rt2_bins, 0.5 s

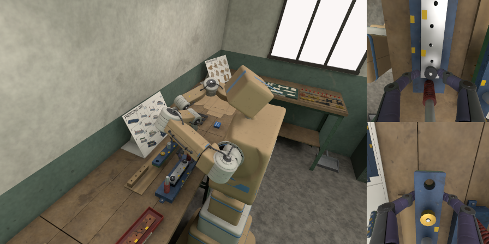R 450 -119 56, 0 -1 -100, -100 -6 0, 42, tips 0 -28 145, 0 31 146. L 296 28 76, 0 1 -100, 99 15 0, 35, tips 0 28 146, 0 -24 147. Base. Camera -93 849 938, 39 -74 -55, -86 -50 7

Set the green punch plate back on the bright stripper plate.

0 128 127 128 128 128 128 199 128 128 128 128 128 128 131 128 128 129 129 136 211 128 123 128 128 132 128 128 128 128
